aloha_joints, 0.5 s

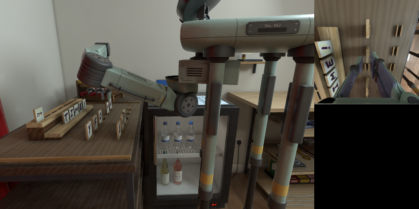R joints -42 112 72 106 64 100 4, 648 -119 990, 1 0 -100, -96 -29 -1, 20. Torso joints 595. Base. Camera 143 730 1200, 24 -94 -26, -97 -25 0
[-0.739, 1.951, 1.256, 1.845, 1.120, 1.749, 0.068, 0.17, 0.595, 0.000, 0.000, 0.000]

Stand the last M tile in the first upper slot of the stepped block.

[-0.739, 1.940, 1.267, 1.859, 1.127, 1.737, 0.061, 0.17, 0.595, 0.000, 0.000, 0.000]
